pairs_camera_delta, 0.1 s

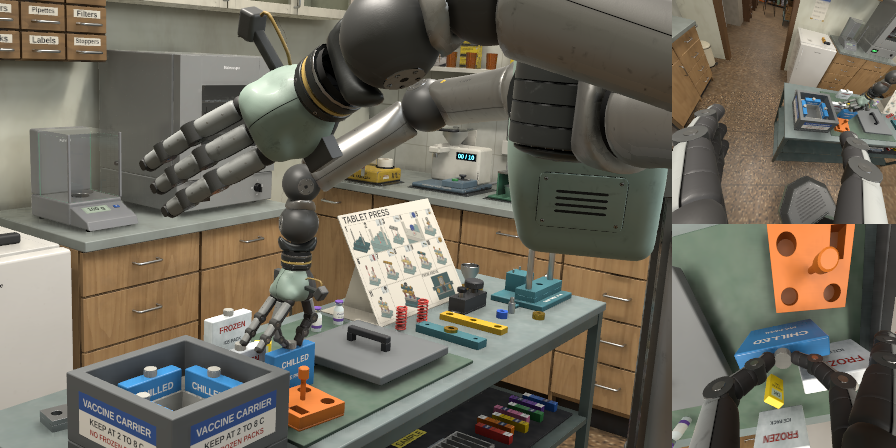R -88 228 1644, -7 98 18, -73 7 -68, 16, tips 0 -19 144, 23 98 133, 0 15 145, -23 98 133. L -102 -56 790, -61 36 70, 66 -26 71, 126, tips 0 76 145, 23 -74 147, 0 -74 147, -23 -74 147. Base. Camera 678, 5 -98 -20

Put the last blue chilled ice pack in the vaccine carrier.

R: position x=+0 y=-1 z=+0 grip=-15 thumb thumb_x=+0 thumb_y=+20 thumb_z=-9 index index_x=+0 index_y=-6 index_z=+5 middle middle_x=+0 middle_y=-26 middle_z=-13 ring ring_x=+0 ring_y=-6 ring_z=+5 | L: position x=+0 y=+0 z=+0 | base forward=+0 left=+0 turn_left=+0.0
